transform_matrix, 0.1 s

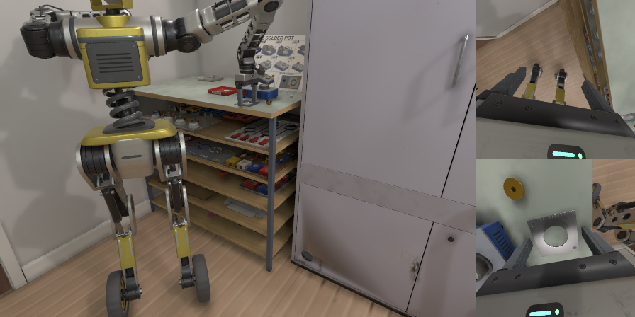R 170 -474 863, -1 0 -100, -63 78 1, 97. L 403 -1 1003, 0 0 -100, 0 -100 0, 110. Base. Camera -1044 -118 1156, 88 -22 -41, -26 -97 -3
right matrix: -0.778 -0.629 -0.006 0.170 -0.629 0.778 0.004 -0.474 0.002 0.007 -1.000 0.863; gripper: 0.097
left matrix: 1.000 0.000 0.000 0.403 0.000 -1.000 0.000 -0.001 0.000 0.000 -1.000 1.003; gripper: 0.110
base: 0.000 0.000 0.000

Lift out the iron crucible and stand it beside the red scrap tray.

right matrix: -0.778 -0.629 -0.006 0.170 -0.629 0.778 0.004 -0.474 0.002 0.007 -1.000 0.881; gripper: 0.058
